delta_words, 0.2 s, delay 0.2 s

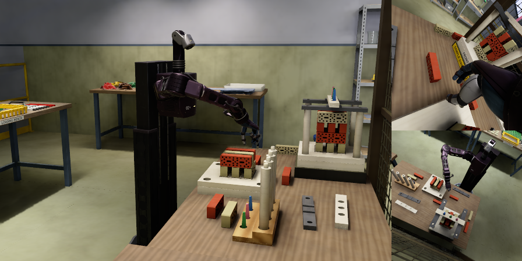R 243 432 1762, -1 100 -1, 89 1 45, 34, tips 12 16 104, 20 63 105, 5 63 106, -8 34 55, -18 33 50. Base. Camera 586, 0 21 98, 100 0 0

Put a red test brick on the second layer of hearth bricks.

R right 21 down 27 away 44 cw 17 open 1t500500500i500500500m500501500r500500500l500500500 B500500500
